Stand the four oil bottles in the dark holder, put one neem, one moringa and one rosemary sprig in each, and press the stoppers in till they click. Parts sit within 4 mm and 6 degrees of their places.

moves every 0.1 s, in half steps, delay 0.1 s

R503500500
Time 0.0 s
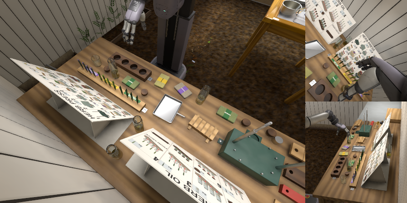C561 R486591378500600500447500415081t513490603i518589604m503590605r489590602e470551469

hold
Ri501500500r500491501
Rm501500500r500464495
Ri502500500m502500500r502447473
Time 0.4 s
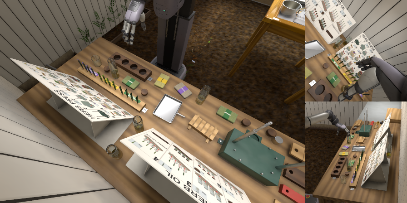C561 R486591378500600500446500416081t513490603i518589604m503590605r489584603e470551469

Rr502458456
hold
hold
Rr500499494
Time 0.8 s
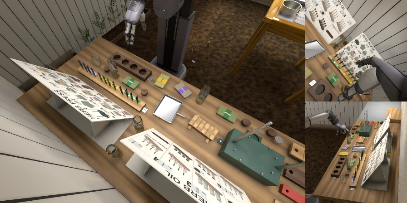C561 R486591378500600500447500415081t513489603i520589604m505590605r491534561e470551469

Rr500500496
B500503500
B502510499
B504520498
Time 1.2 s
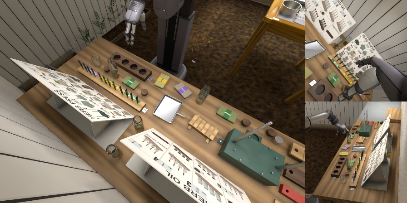C561 R486591378500600500447500415081t513489603i520589604m505590605r491534556e470551468

B507531497
B510540495
B512548494
B513555494
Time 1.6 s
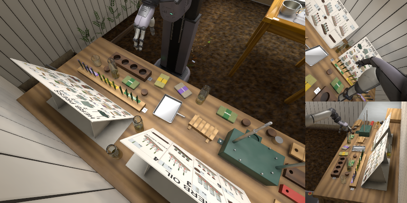C561 R496591368500600500446500416081t513489603i520589604m505590605r491534556e479551460

B513561494
B514564494
B514566494
B515567493
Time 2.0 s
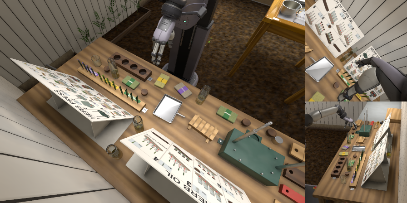C561 R512591350500600500444500417081t513489603i520589604m505590605r491534556e496551443

B514566493
B514563494
B512559495
B511553495
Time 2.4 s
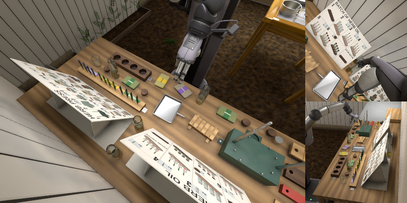C561 R530591330500600500443500418081t513489603i520589604m505590605r491534556e515551423

B510546495
B509538496
R498498504 B506529497
B504519498
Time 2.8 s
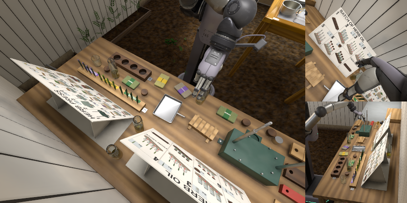C561 R541591316500600500442500419081t513489603i520589604m505590605r491534556e529551409

B502509499
hold
hold
hold
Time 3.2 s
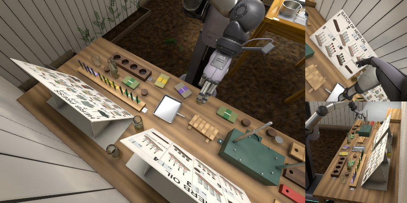C561 R543591314500600500441500419081t513489603i520589604m505590605r491534556e532551405

hold
hold
hold
hold
R502478503t500506501i500491501m500493500
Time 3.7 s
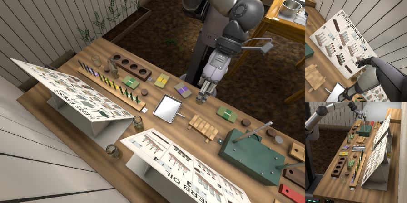C561 R543591314500600500441500419081t513489603i520589604m505590605r491534556e532551405

R507462509t500512501i500485501m500488500
R523476533t500513501i500487500m500488500
R537512557t500512500i500496500m500489500
R544556569t500505500i500496500m500495500
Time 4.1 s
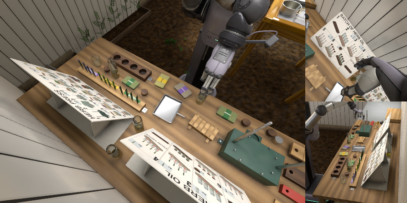C561 R545588317500600500441500419062t513502605i520574605m505577605r491534556e533550407

R544584572t500501500i500499500m500499500
R544602569t500508500i500494500m500497500r500500499
R543608568t500502500i500499500m500498500e501484524
R541608565t500508500i500496500m500496500
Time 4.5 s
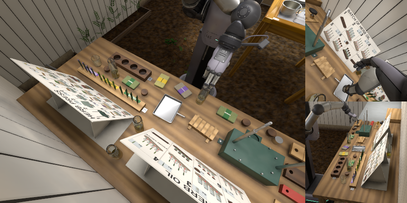C561 R552601328500600500441499419051t513508605i520571605m505573605r491534556e530546414

R537602560t500498500i500501500m500499500
R530588548
R522568534m500501500
R512542519
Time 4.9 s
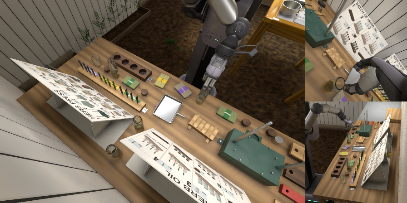C561 R558617337500600500441500419050t513508605i520571605m505571605r491534555e532544415

R507520509
hold
hold
hold
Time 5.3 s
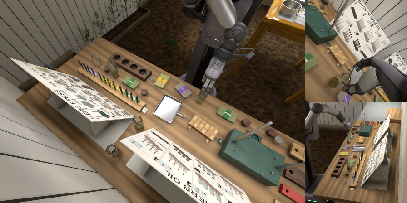C561 R559621339500600500441500419051t513507605i520571605m505572605r491534555e533544414

hold
hold
hold
R502498499
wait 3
R502516503
R502534503
R502554503
R501562502
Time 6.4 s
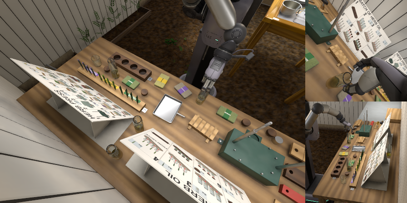C561 R559624339500600500441500419051t513507605i520571605m505572605r491534555e534545413

R501562502
R501552502
R501534502
hold
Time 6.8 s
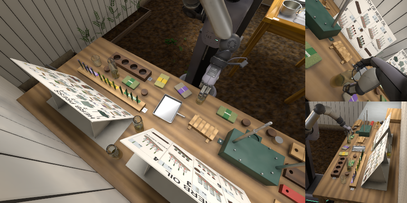C561 R559633339500600500441500419051t513507605i520571605m505572605r491534555e535547409

hold
hold
hold
Rt500508500i500492500m500492500
Rt500512500i500488500m500488500
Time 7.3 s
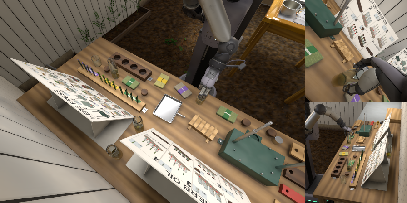C561 R559635339500600500441500419048t513509605i520570605m505570605r491534555e535548408

Rt500511500i500488500m500488500
Rt500503499i500498499m500498499
Rt501513497i499496499m500496498r500500499
Rt502524493i499491497m500491496r500500497
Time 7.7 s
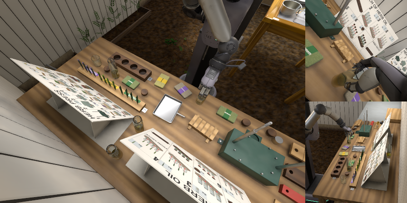C561 R559635339500600500441500419036t513514605i520562605m505563605r491534555e535548408

Rt502527492i499488497m500488496
Rt502527492i499485497m500485496r500500498
R500486500r500500498
R500466500r500500498
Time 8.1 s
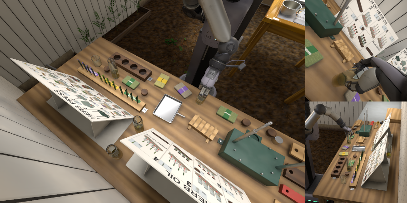C561 R559635339500600500441500419032t513517604i520562605m506562605r491534552e535548408

R491440505m499486495r500500498
R475420517500502500500e475474555
R448424534500504500500t503528491r500501498e460472572
R420450553500506500500
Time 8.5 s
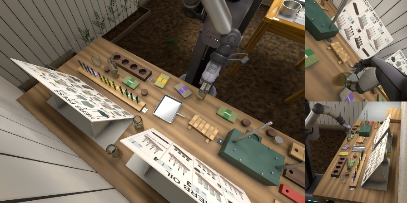C561 R557626341500600500441500419032t513517604i521561605m505562605r491534550e533545413

R398476565500508500500
R389494569500510500500r500501498
R386498572500510500500
R386500572500510500500
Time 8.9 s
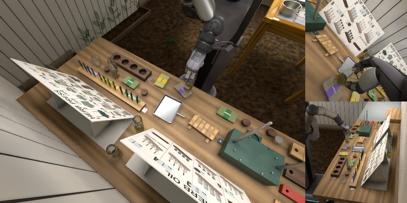C561 R538622352500600499437500423032t513517604i521561605m505562605r491535547e520543430

R386500572500510500500
R386500572501512502500e427542601
R386500572501512502500e419564604
R386502572501510502500e410592609
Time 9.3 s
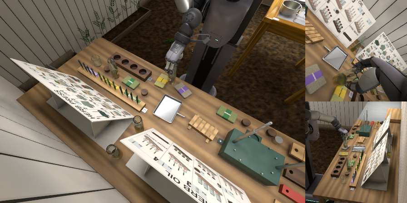C561 R521622363500600499433500426032t513517604i521561605m505562605r491535547e512546443

R386502572501510502500e418608610
R386502572503510500500e429624607
R386500572503512500500e443632603
R386500572500512500500e462634594
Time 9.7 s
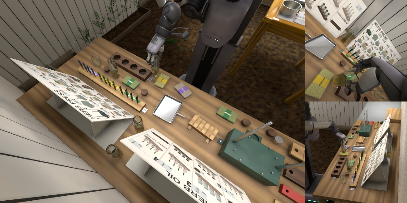C561 R502622375500600500429500430032t513517604i521561605m505562605r491535547e498563461

R386500572501512502500e478626586
R386502572501512502500
R400506563501512502500
R423514548
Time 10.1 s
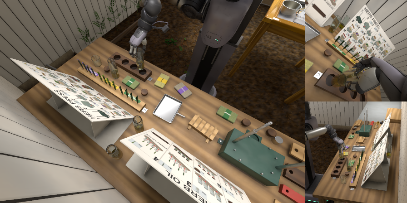C561 R483623386500600500424500435032t513517604i521561605m505562605r491535547e493584476

R452516530
R476510514
hold
R498500501
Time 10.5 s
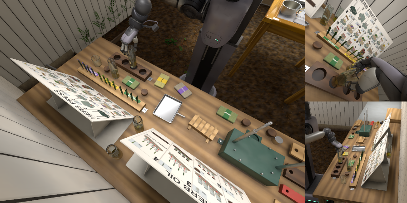C561 R474625392500600500423500437032t513517604i521561605m505562605r491535547e493593481

hold
hold
R504504499
R504512499
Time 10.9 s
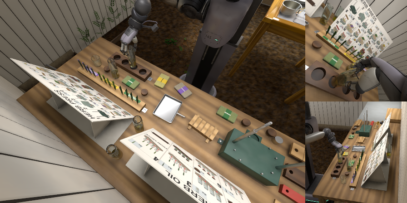C561 R474625392500600500423500437032t513517604i521561605m505562605r491535547e493594482

R504518499500498500500
R504518499500494500500
R503514498500480500500
R502510499500468500500
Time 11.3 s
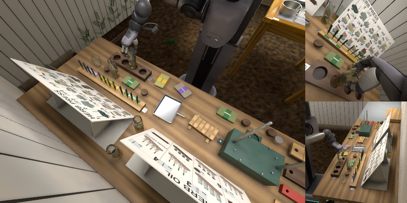C561 R475628392500600500424500435032t513517604i521561605m505562605r491535547e494595482

R502506499500458500500
R502504499500454500500
R502504499498452501500
R502506499498452501500
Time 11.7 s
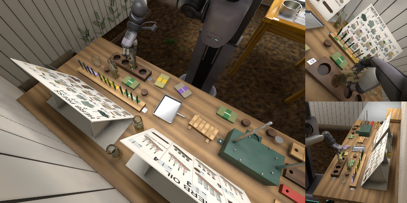C561 R475630392500600500444500417032t513517604i521561605m505562605r491535547e495600485

R502510499500456500500
R502514499500464500500
R502518499500476500500
R503520500
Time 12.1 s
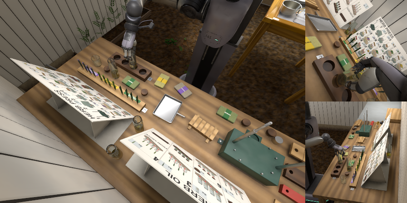C561 R475632391500600500462500408032t513517604i521561605m505562605r491535547e495602485

R503514500
R503508500
hold
hold
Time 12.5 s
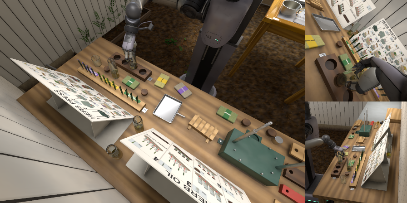C561 R475634392500600500465500406032t513517604i521561605m505562605r491535547e495603486

Rt501515497i499493499m500493498
Rt500499500i500499500m500499500
Rt500498500i500501500m500501500
Rt500498500i500503500m500503500
